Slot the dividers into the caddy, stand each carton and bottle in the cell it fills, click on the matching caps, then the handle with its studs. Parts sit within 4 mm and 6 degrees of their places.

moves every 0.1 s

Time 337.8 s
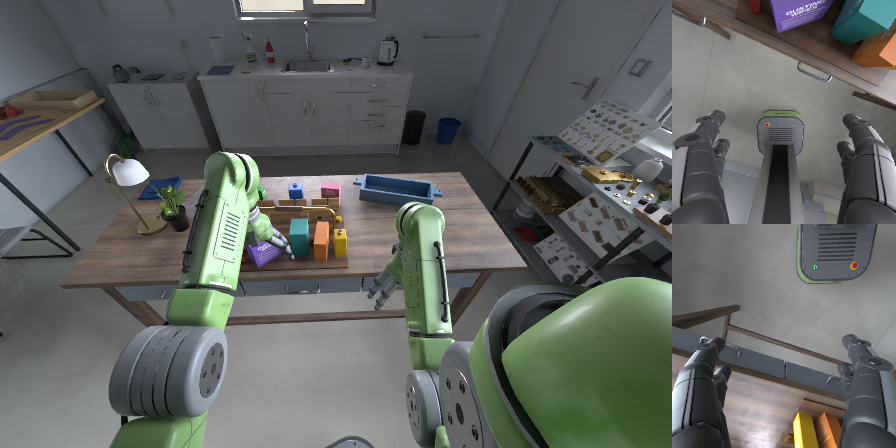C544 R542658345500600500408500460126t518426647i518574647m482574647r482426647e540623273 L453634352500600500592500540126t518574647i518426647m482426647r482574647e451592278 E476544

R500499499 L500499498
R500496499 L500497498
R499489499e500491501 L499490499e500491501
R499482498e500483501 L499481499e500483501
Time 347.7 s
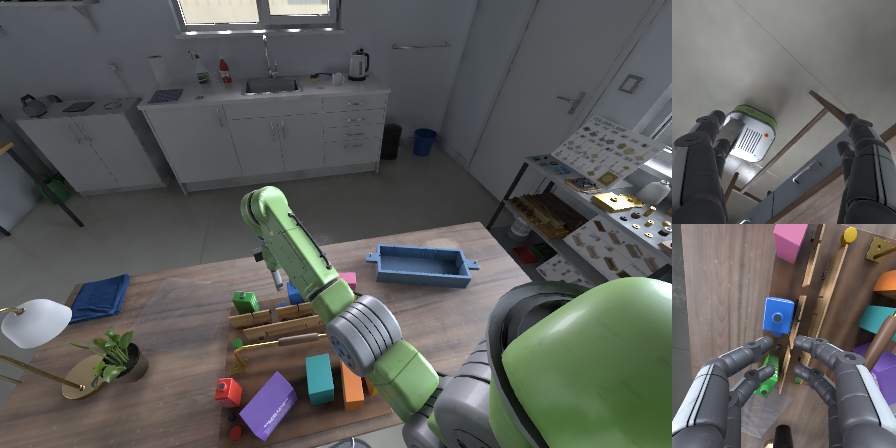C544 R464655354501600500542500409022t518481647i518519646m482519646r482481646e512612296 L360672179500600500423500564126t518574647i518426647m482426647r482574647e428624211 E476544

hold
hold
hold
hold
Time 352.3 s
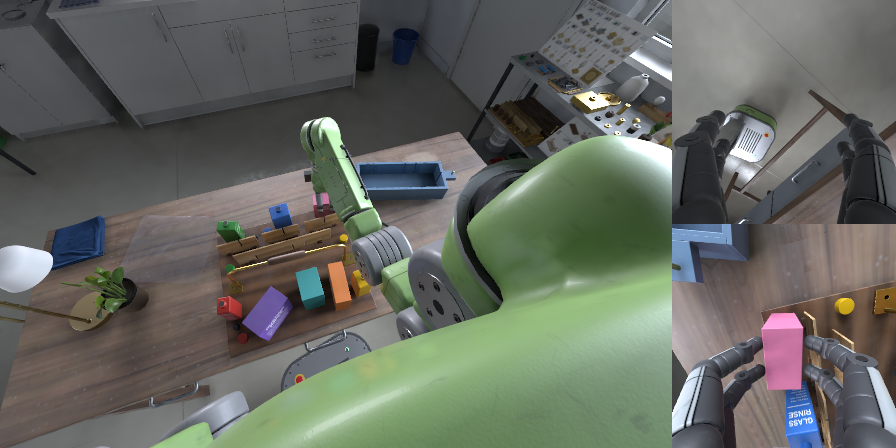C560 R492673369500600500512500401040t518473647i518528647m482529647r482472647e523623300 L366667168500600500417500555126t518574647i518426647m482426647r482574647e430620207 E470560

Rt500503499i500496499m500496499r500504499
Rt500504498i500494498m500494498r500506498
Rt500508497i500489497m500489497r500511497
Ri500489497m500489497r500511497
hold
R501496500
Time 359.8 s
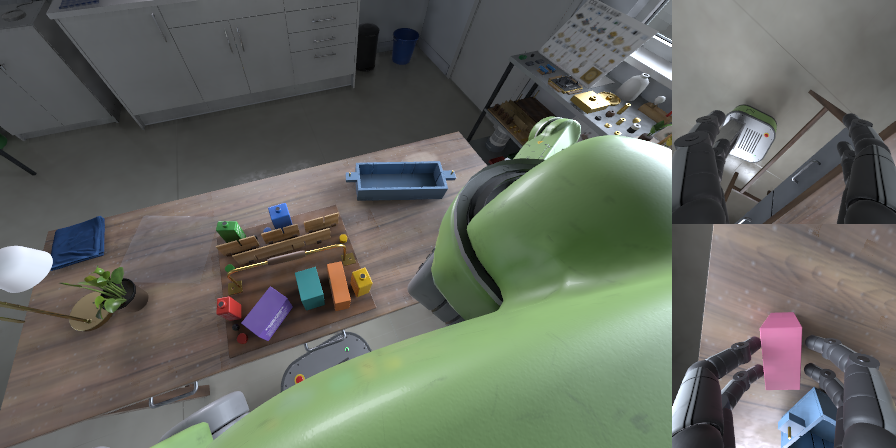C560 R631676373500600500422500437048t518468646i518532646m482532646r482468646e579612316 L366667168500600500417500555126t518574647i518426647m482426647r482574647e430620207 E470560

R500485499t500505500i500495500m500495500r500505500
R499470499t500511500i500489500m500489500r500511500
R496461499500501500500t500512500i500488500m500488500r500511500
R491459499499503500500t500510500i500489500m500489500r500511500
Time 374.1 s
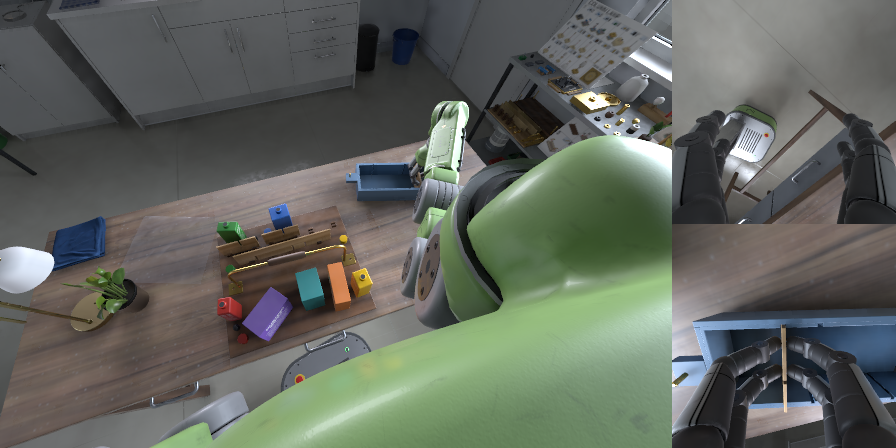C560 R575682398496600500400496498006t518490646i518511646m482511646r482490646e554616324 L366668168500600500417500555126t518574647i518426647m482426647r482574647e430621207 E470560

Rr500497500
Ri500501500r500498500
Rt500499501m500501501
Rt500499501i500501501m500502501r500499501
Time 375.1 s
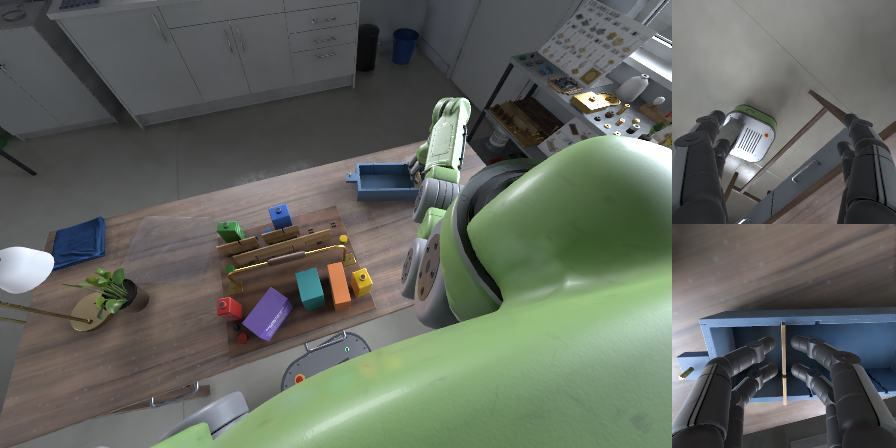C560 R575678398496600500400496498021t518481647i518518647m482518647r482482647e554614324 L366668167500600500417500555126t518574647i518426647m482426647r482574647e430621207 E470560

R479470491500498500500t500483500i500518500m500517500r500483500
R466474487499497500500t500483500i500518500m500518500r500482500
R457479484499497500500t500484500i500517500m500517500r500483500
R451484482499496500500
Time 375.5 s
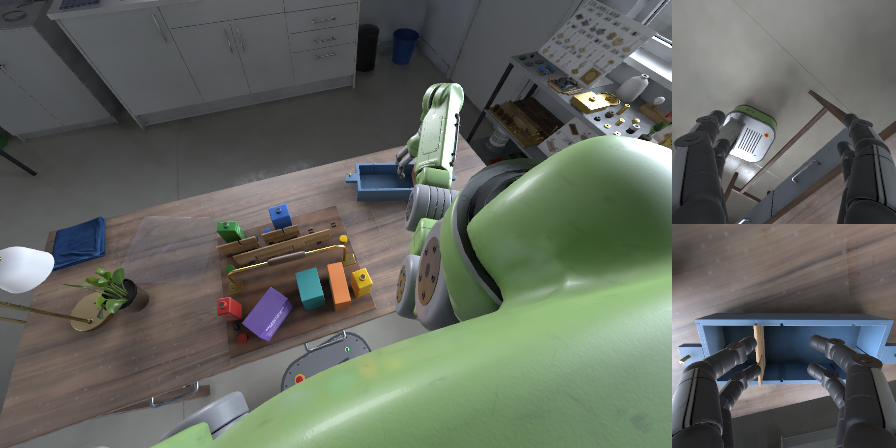C560 R562667394497600501400497494064t518460647i518539647m482539647r482461647e547614319 L366668168500600500417500555126t518574647i518426647m482426647r482574647e430621207 E470560

R449485481499496500500
R449487481499496500500
R449489481499496500500
R449490481499496500500
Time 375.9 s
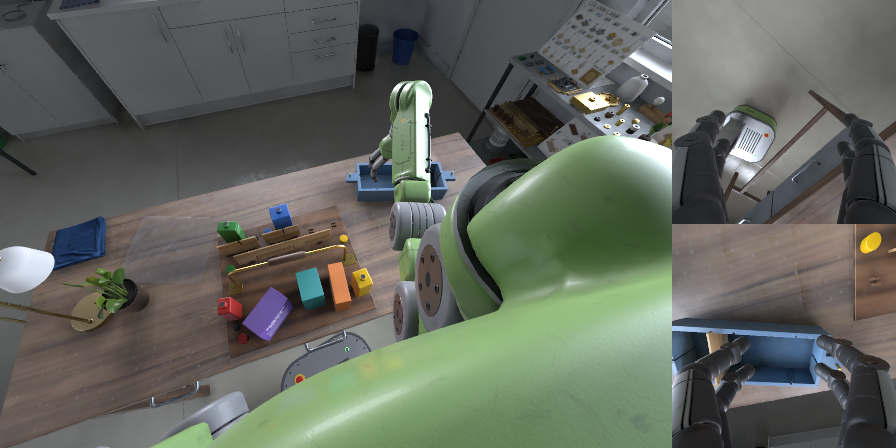C560 R540661386498600501401498488074t519455647i518545647m482545647r482455647e538615311 L366668168500600500417500555126t518574647i518426647m482426647r482574647e430621207 E470560

R449491481499495500500
R448493481499495500500
R448495481500496501500
R449497481500496501500
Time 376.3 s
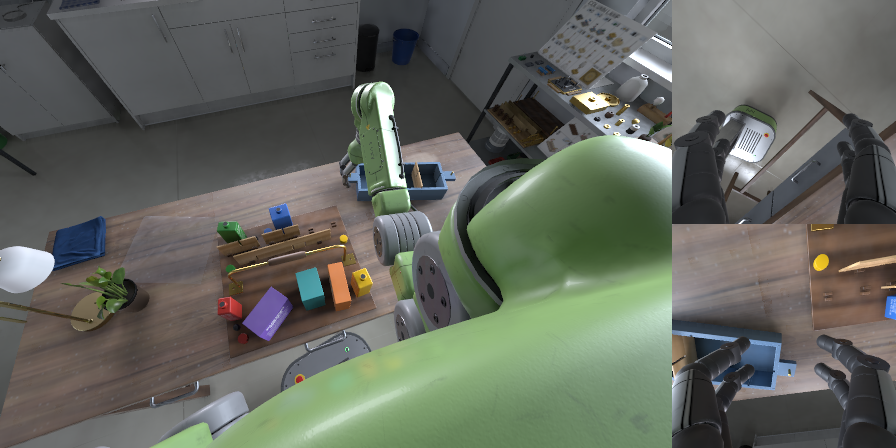C560 R517658379499600501402499481074t519455647i518545647m482545647r482455647e531616305 L366668168500600500417500555126t518574647i518426647m482426647r482574647e430621207 E470560

R449498481499496500500
R449500481499496500500
R449501481500496500500
R449503481500495500500
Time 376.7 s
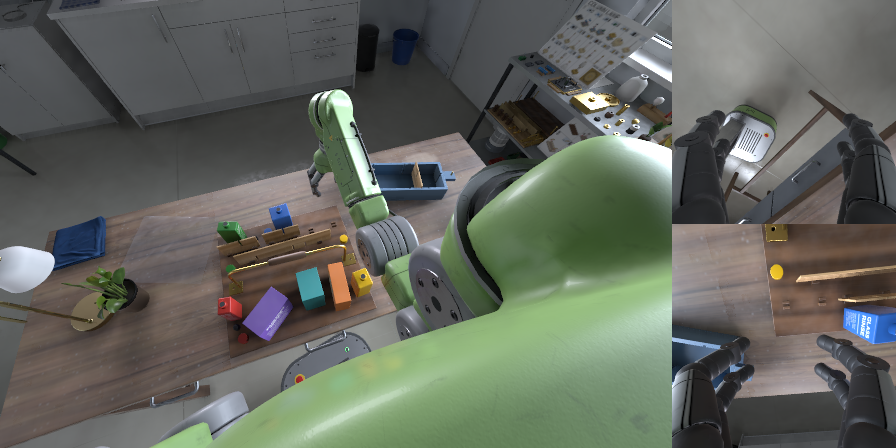C560 R495658371500600500403500476074t518455647i518545647m482545647r482455647e523617302 L366668168500600500417500555126t518574647i518426647m482426647r482574647e430621207 E470560

R449504482500495501500
R450506482500496501500
R451507482500496501500
R454508483500496501500
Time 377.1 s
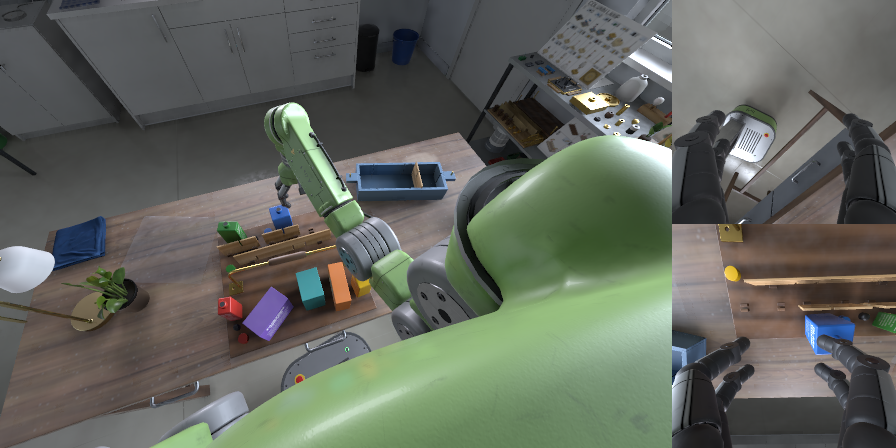C560 R472661363500600500405500469074t519455647i518545647m482545647r482455647e515619302 L366668168500600500417500555126t518574647i518426647m482426647r482574647e430621207 E470560

R460508485500497501500
R469509488500497501500
R479510492
R489509495500499501500
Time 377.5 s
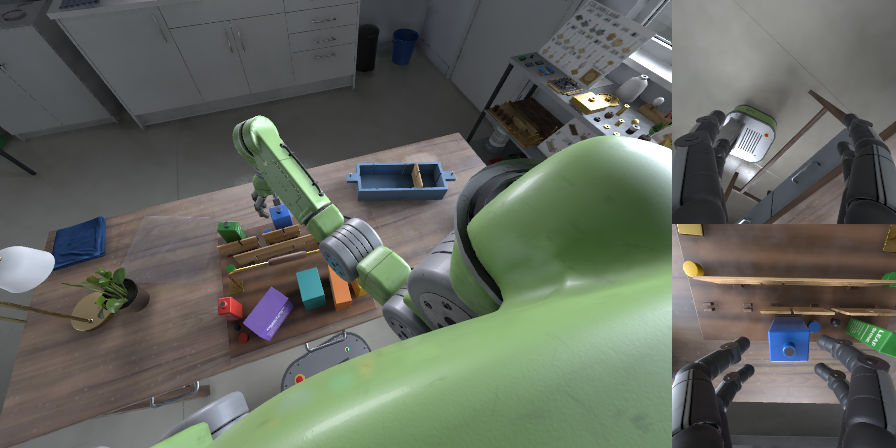C560 R458665358500600500406501465074t519455647i518545647m482545647r482455647e508620302 L366668168500600500417500555126t518574647i518426647m482426647r482574647e431621207 E470560

R497504498
hold
hold
hold
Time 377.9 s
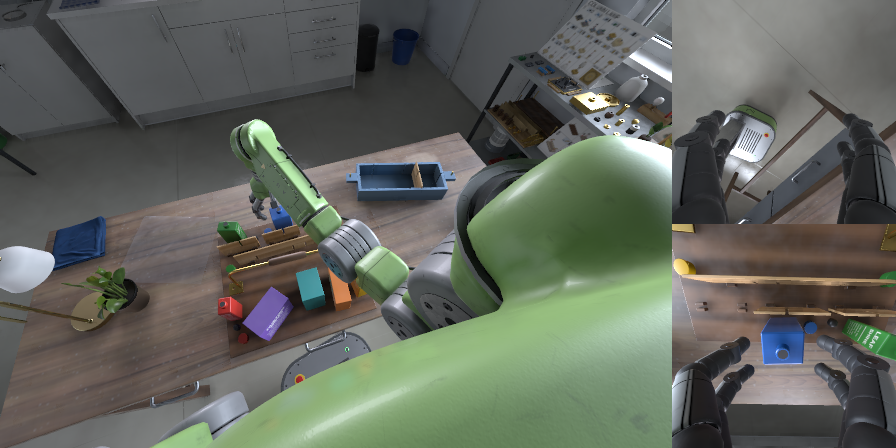C560 R457666358500600500406500465074t518455647i518545647m482545647r482455647e507621302 L366668168500600500417500555126t518574647i518426647m482426647r482574647e430621207 E470560

hold
hold
R502500500
hold
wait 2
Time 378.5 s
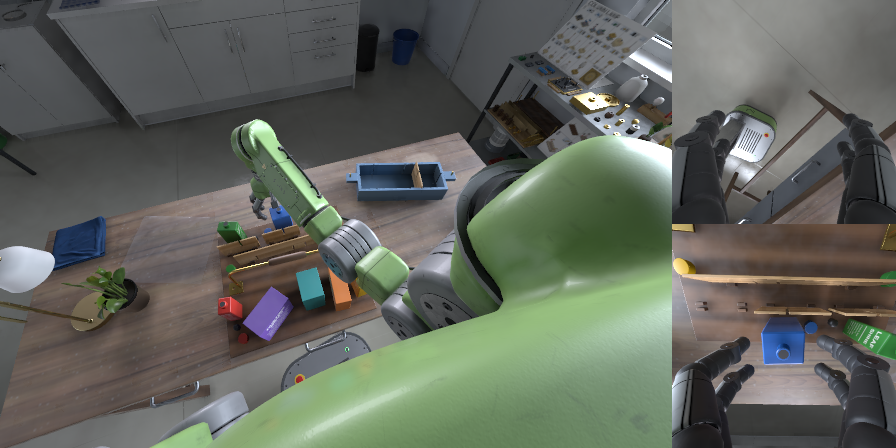C560 R457666358500600500406500465074t519455647i518545647m482545647r482455647e508621302 L366668168500600500417500555126t518574647i518426647m482426647r482574647e430621207 E470560

R502508500
R502516500500501499500
R502517500
R501513499
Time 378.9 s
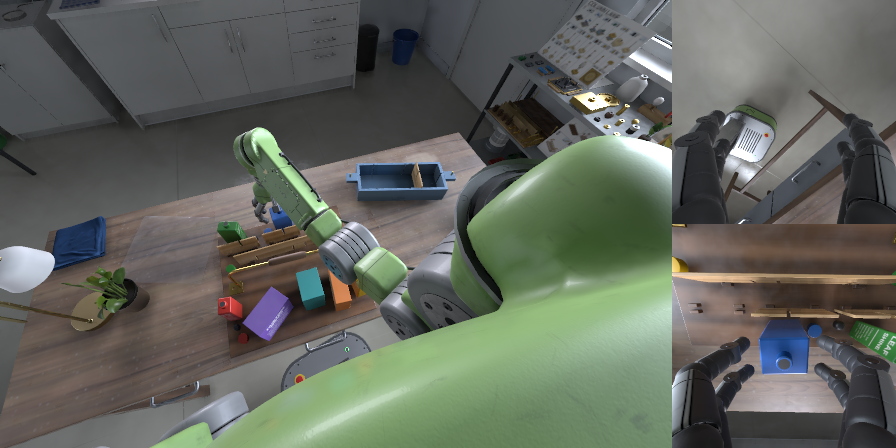C560 R457672358501600500406501466074t518455647i518545647m482545647r482455647e508624302 L366668168500600500417500555126t518574647i518426647m482426647r482574647e430621207 E470560

R502508499
hold
hold
Rt500503500i500498500m500498500r500502500
Rt500508500i500492500m500492500r500508500
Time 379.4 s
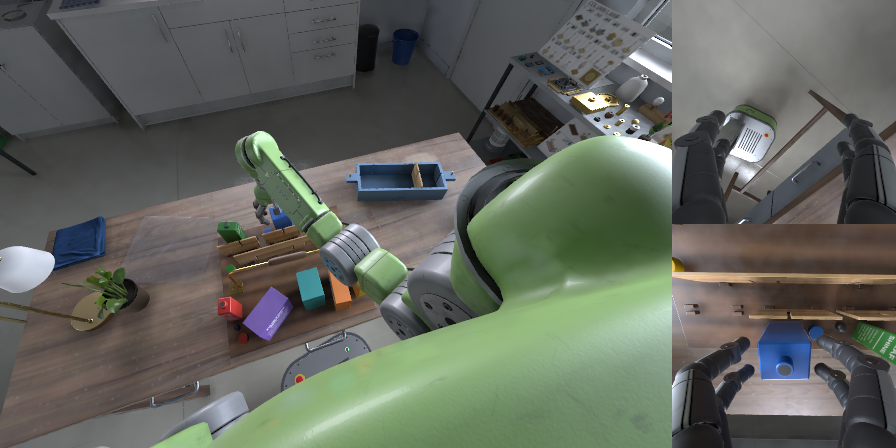C560 R457674358501600500406501466074t518455647i518545647m482545647r482455647e508625302 L366668168500600500417500555126t518574647i518426647m482426647r482574647e430621207 E470560

Rt500512500i500489500m500488500r500511500
Rt500512500i500488500m500488500r500512500
Rt500502499i500496499m500496499r500504499
Rt500506499i500490498m500490498r500510498
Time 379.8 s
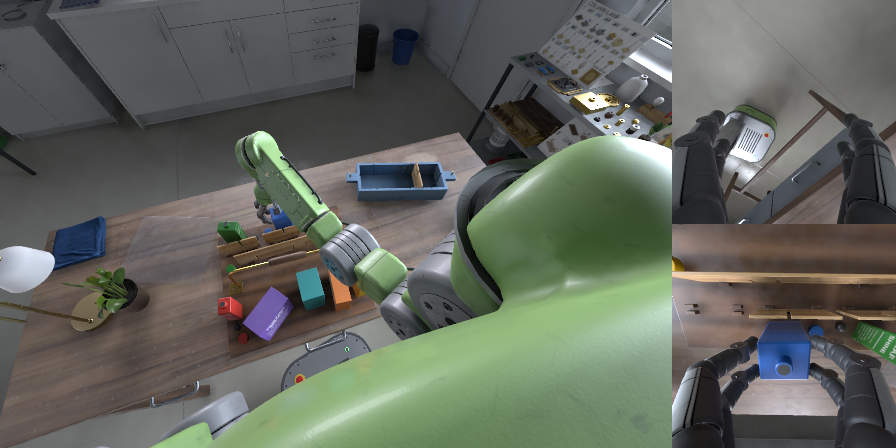C560 R457674358501600500406501466055t518465647i518536647m482535647r482465647e508625302 L366668168500600500417500555126t518574647i518426647m482426647r482574647e430621207 E470560

Rt500512497i500482496m500483496r500517496
Rt500515497i500479495m500480495r500521495
Ri500480495
R501496500
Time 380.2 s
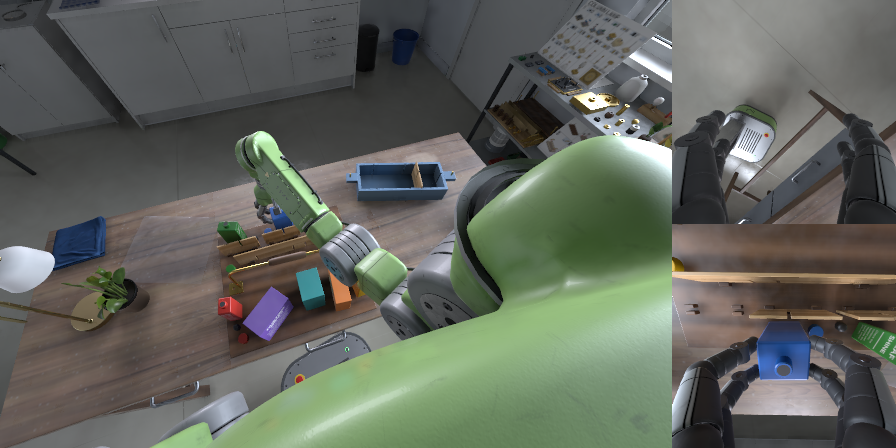C560 R457673358501600500406501466052t518466646i518534646m482534646r482466646e508625302 L366668168500600500417500555126t518574647i518426647m482426647r482574647e430621207 E470560

R501491500
R501485500
R502479499
R502477499
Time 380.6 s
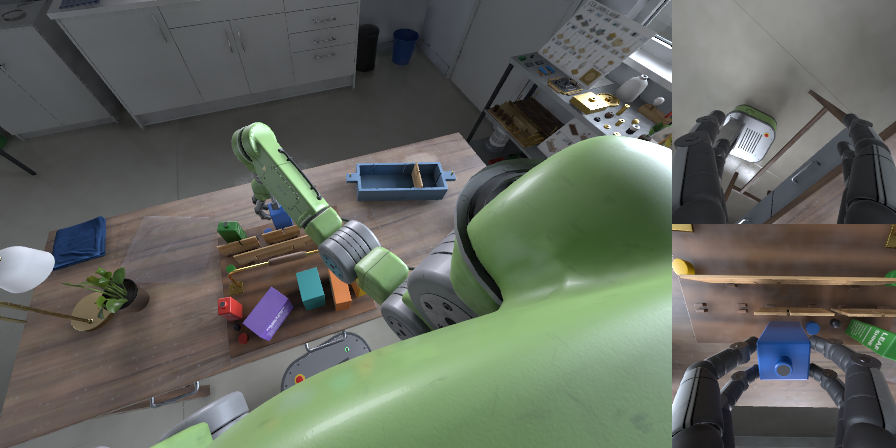C560 R457666358500600500406501466052t518466646i518534646m482534646r482466646e508622302 L366668168500600500417500555126t518574647i518426647m482426647r482574647e430621207 E470560

R501480499
R501488500
R501495500
hold
hold
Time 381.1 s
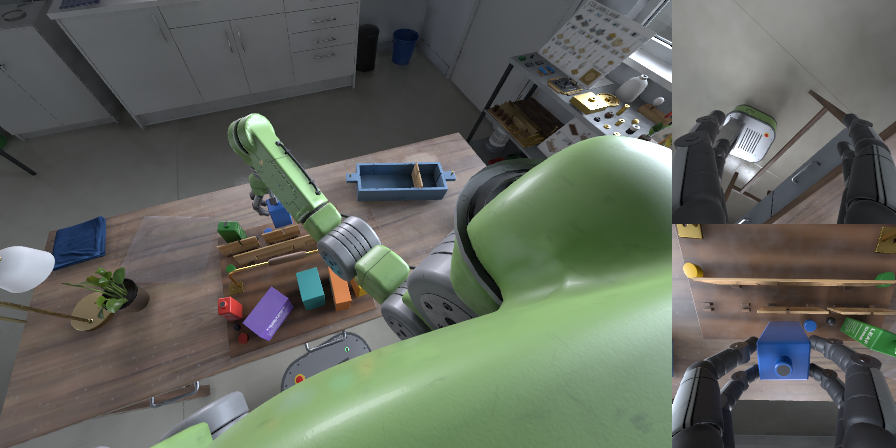C560 R457662358501600500406501466052t518466646i518534646m482534646r482466646e507619303 L366668168500600500417500555126t518574647i518426647m482426647r482574647e430621207 E470560

R504500507500496500500
R508502516500491500500
R511504524500486500500
R513505529500484500500
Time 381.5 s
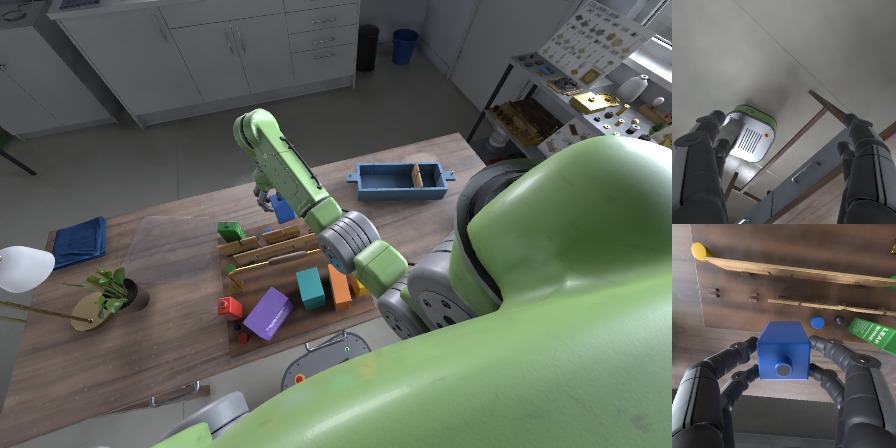C560 R460663364501600500411501455052t518466646i518534646m482534646r482466646e507618306 L366668168500600500417500555126t518574647i518426647m482426647r482574647e430621208 E470560

R514505531500483500500
R514505532500483500500
R514505531501483501500
R514505531501483501500
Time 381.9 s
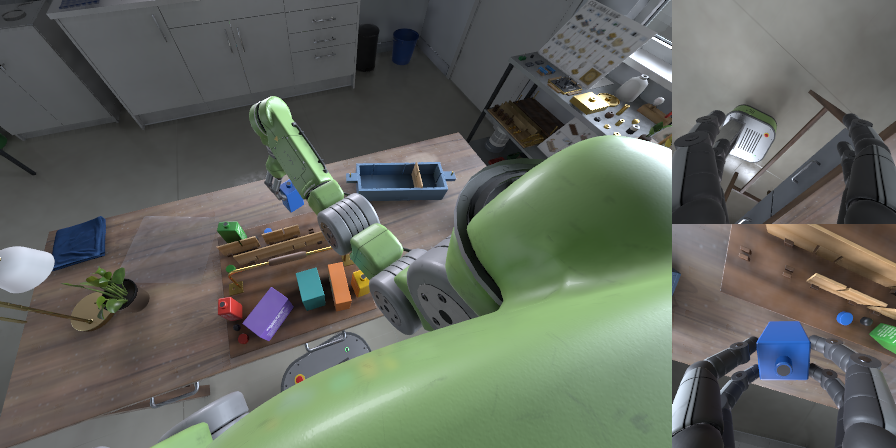C560 R465666378501600499425500433052t518466646i518534646m482534646r482466646e507615314 L366668167500600500417500555126t518574647i518426647m482426647r482574647e430621207 E470560

R514505531501482500500
R514504532501482500500
R514505531501483500500
R513505530501484500500
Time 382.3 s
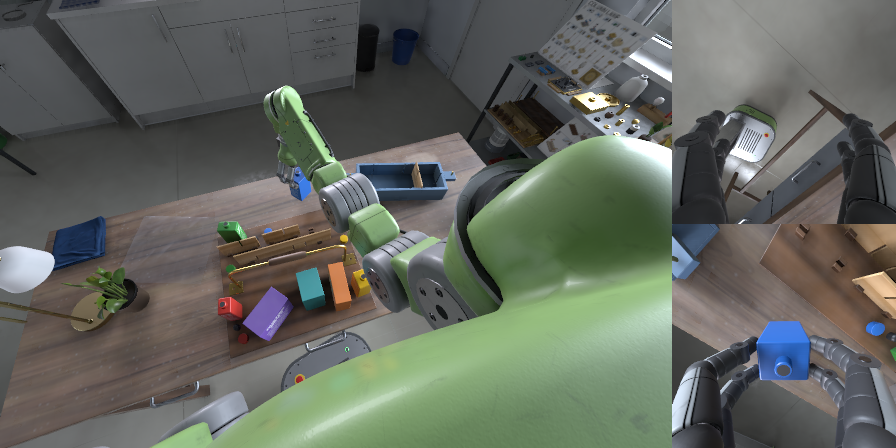C560 R471669391501600500445500416052t518466646i518534646m482534646r482466646e507610324 L366668167500600500417500555126t518574647i518426647m482426647r482574647e430621207 E470560

R512504527501486500500
R510503523501488500500
R508506516501490500500
R505507510501493501500
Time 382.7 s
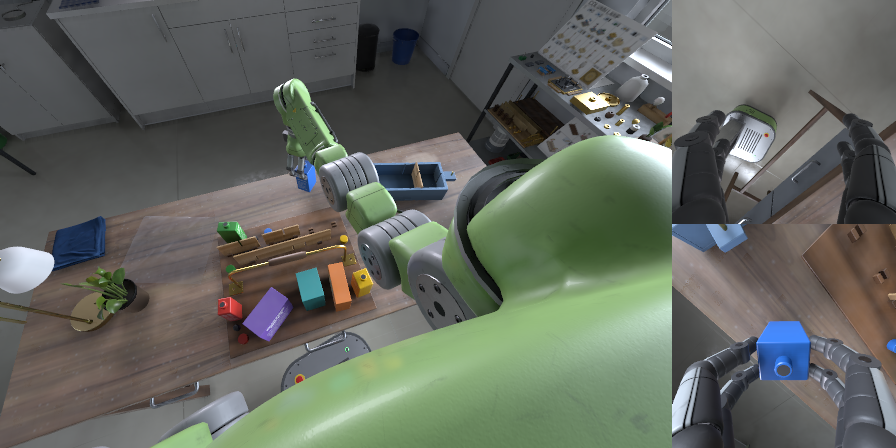C560 R475671401502600500462501407052t518466646i518534646m482534646r482466646e507605332 L366668167500600500417500555126t518574647i518426647m482426647r482574647e430621207 E470560

R503505504
hold
R502500499501500500500
hold
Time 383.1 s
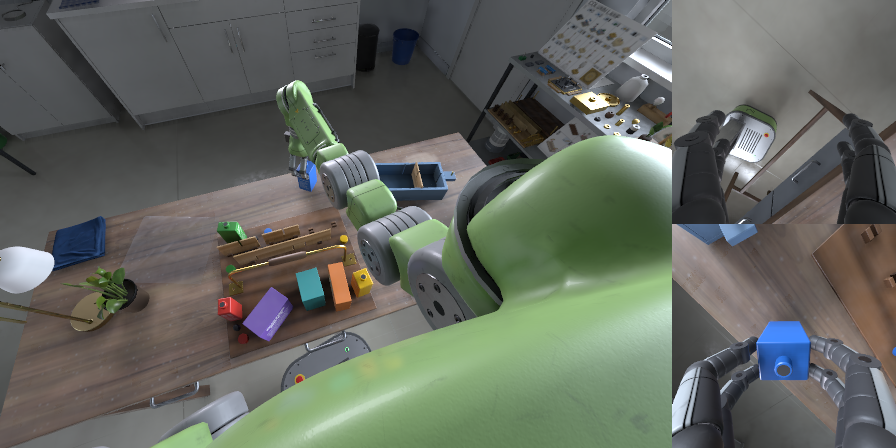C560 R475673403501600501465501406052t518466646i518534646m482534646r482466646e507605333 L366668167500600500417500555126t518574647i518426647m482426647r482574647e430621207 E470560

R501500499
R501502499
R501505499
R501507499
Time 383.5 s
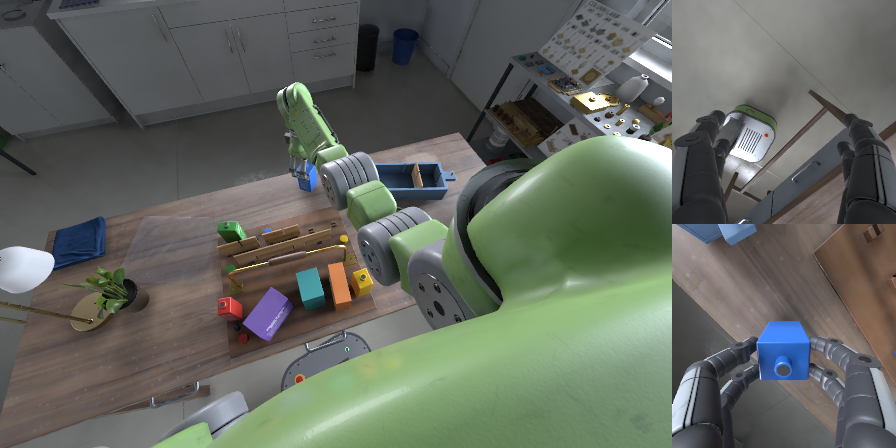C560 R475674403501600501465501406052t518466646i518534646m482534646r482466646e507606332 L366668167500600500417500555126t518574647i518426647m482426647r482574647e430621207 E470560

R500506499
R501504499
hold
hold
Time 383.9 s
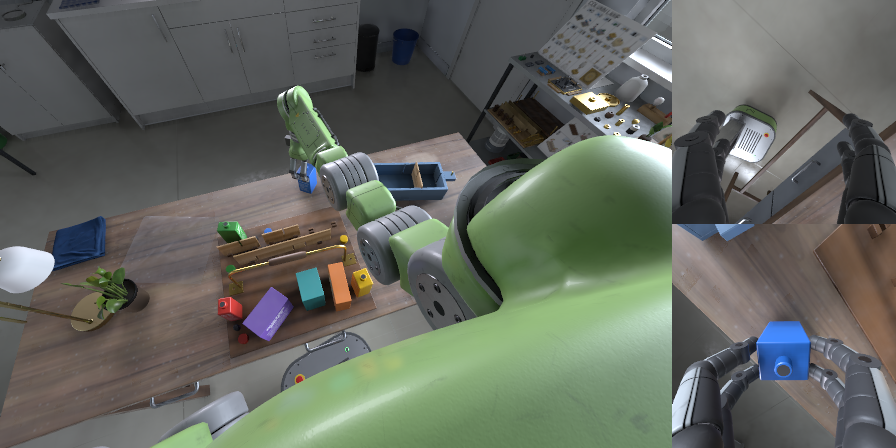C560 R475676403501600501465501406054t518465646i518535647m482535647r482465646e507606333 L366668167500600500417500555126t518574647i518426647m482426647r482574647e430621207 E470560

Rt500507498i500490498m500490498r500510498
Rt500501500i500500501m500500501r500501500
Rt500499500i500501500m500501500r500499500
Rt500498500i500501500m500501500r500499500
Rt500498500i500501500m500501500r500498500
Rt500497500i500502500m500502500r500497500
Rt500496500i500504500m500505500r500495500
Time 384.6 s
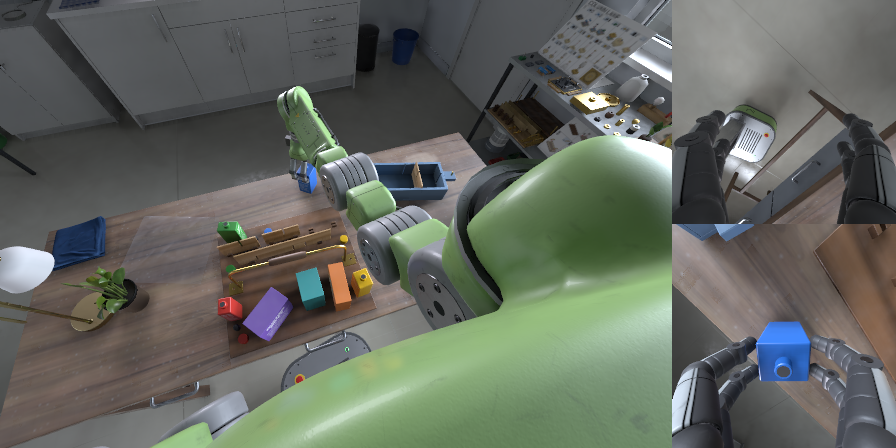C560 R475676403501600501465501406059t518462646i518537647m482537646r482462646e507606333 L366668167500600500417500555126t518574647i518426647m482426647r482574647e430621207 E470560

Rm500504500r500497500
Rr500498500
hold
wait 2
R501485499t500506500i500494500m500494500r500506500
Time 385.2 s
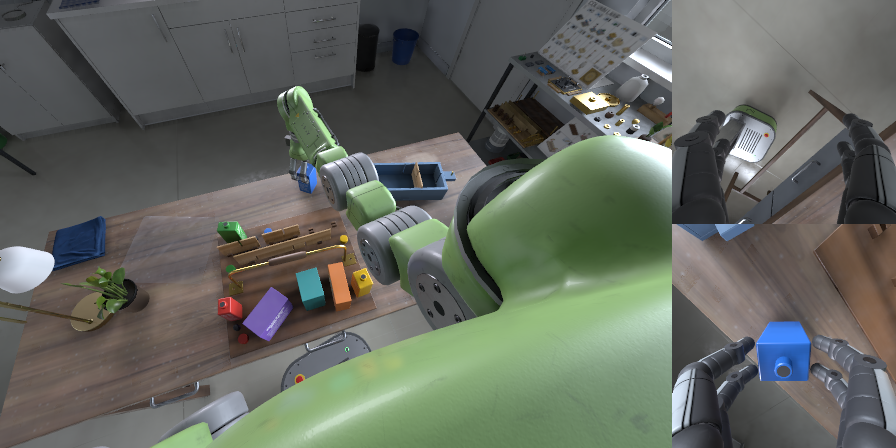C560 R475676403501600501465501406064t518460646i518540647m482540646r482460646e507606332 L366668167500600500417500555126t518574647i518426647m482426647r482574647e430621207 E470560

R501469498t500511500i500489500m500489500r500511500
R500460495500499500500t500512500i500488500m500488500r500512500
R499460489500496500500t500512500i500488500m500488500r500512500
R496469477500492500500t500512500i500488500m500488500r500512500
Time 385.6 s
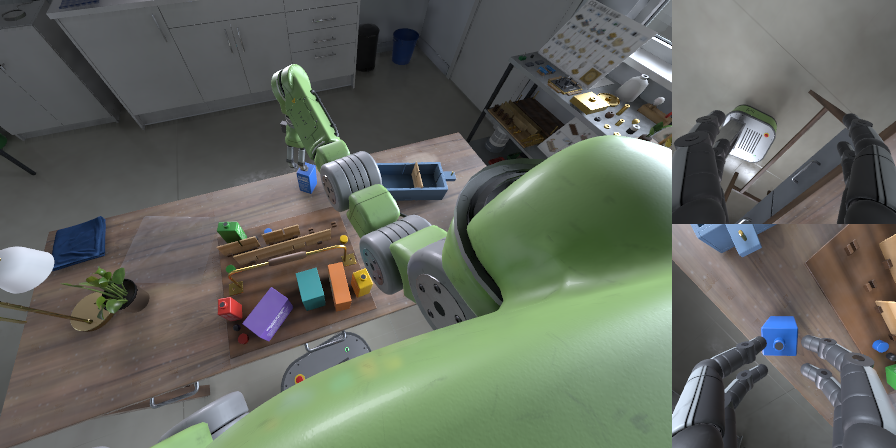C560 R474659400501600502469502405035t518475646i518526647m482526647r482474647e508603330 L366668167500600500417500555126t518574647i518426647m482426647r482574647e430621207 E470560

R492483465499488500500t500510500i500489500m500489500r500511500
R490498455499485500500t500504499i500493498m500494498r500506498
R489509449499483499500t500501500i500498500m500498500r500501500
R489516447499482499500t500501500i500498500m500498500r500501500
